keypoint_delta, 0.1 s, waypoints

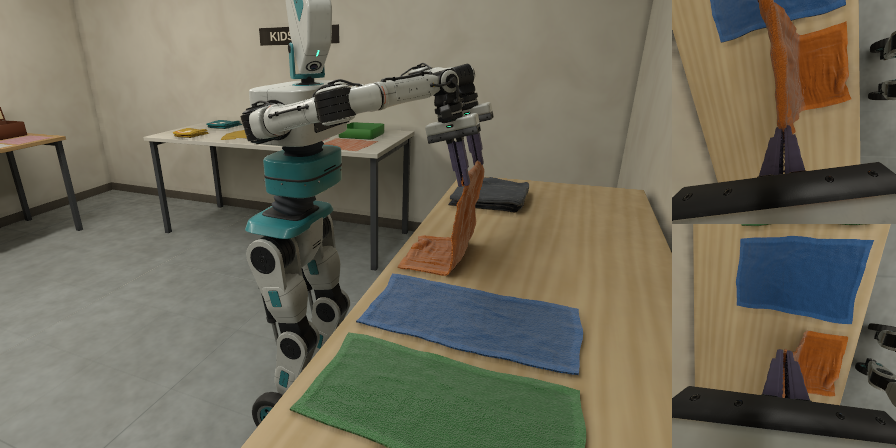R 328 356 1205, 23 97 -11, -87 26 41, 5. L 425 357 1412, 23 97 -12, -88 26 40, 4. Base. Camera 1436, -1 36 93, 100 3 0

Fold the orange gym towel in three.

R499500501498501500506499496 L499500501507498497499500500 B500500500
